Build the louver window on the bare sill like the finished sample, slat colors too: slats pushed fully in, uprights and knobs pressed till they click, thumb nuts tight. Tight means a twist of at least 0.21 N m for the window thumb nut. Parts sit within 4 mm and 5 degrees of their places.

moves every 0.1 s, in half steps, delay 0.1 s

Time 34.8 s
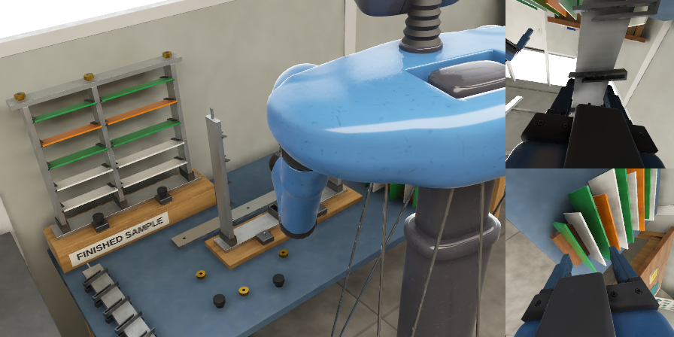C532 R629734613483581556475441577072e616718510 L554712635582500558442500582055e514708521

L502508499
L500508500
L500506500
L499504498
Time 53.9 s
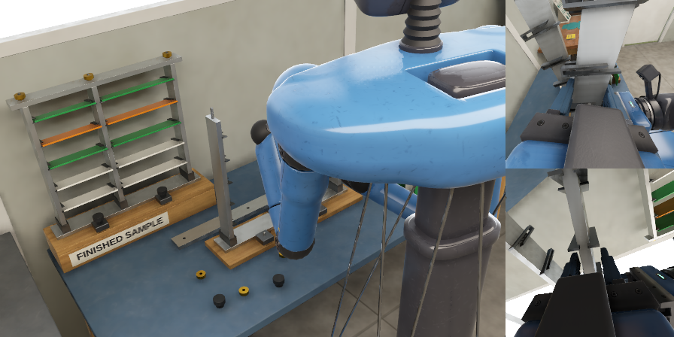C532 R531702607446498584420469448033e627718512 L542687602580531552545527415055e511714508

R500498500500500500474
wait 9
L500500500500500500519
hold
R501496497
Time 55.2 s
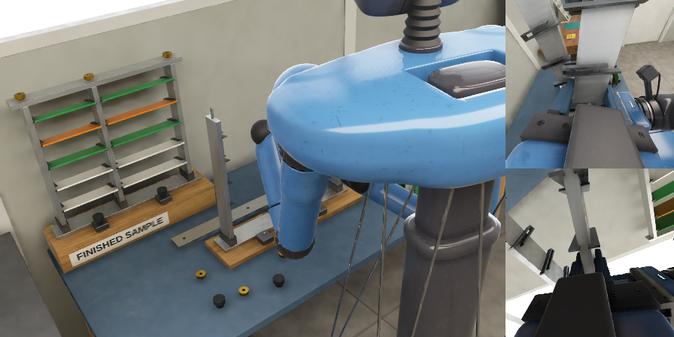C532 R531702607446498584420469448020e627718512 L542686602579531552545527415055e511714508

hold
hold
hold
L496498495
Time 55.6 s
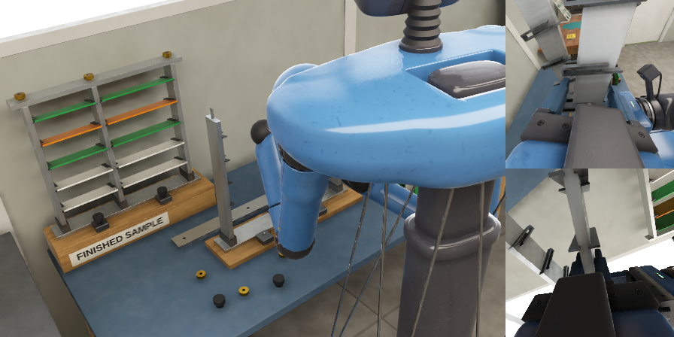C532 R531702607446498584420468448020e627718512 L542687602580531552545527415074e511714508

L488494490
L476488483
L460484473
L455482473501498502500
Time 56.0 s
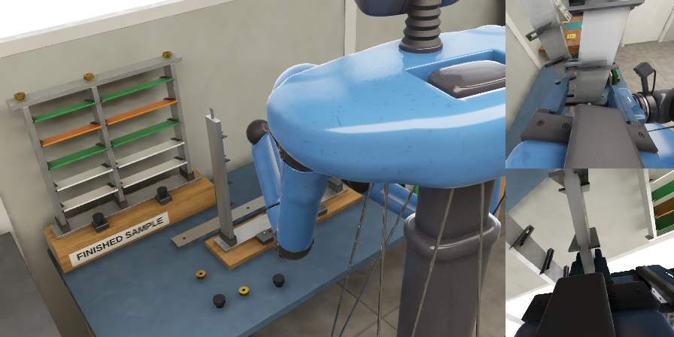C532 R531702607446498584420468448020e627718512 L539685600579531552545527415074e510714507

L463486483501492506500
R500498500 L466496494502484513500
L464508504503472521500
L454526502502464526500
